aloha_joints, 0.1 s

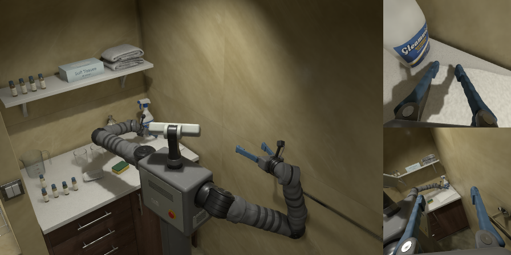R joints 51 37 35 138 -96 113 -7, 280 -221 1365, 34 94 -7, 92 -35 -18, 124. L joints 90 99 -107 84 -80 27 -25, 499 749 946, 76 11 -64, 14 -99 0, 44. Camera -809 -923 2213, 62 61 -50, 69 -72 -2
[1.563, 1.725, -1.874, 1.461, -1.403, 0.472, -0.436, 0.35, 0.890, 0.649, 0.616, 2.404, -1.672, 1.966, -0.128, 1.00]

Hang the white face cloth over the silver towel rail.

[1.561, 1.720, -1.886, 1.457, -1.386, 0.457, -0.444, 0.35, 0.890, 0.649, 0.616, 2.404, -1.672, 1.966, -0.128, 1.00]
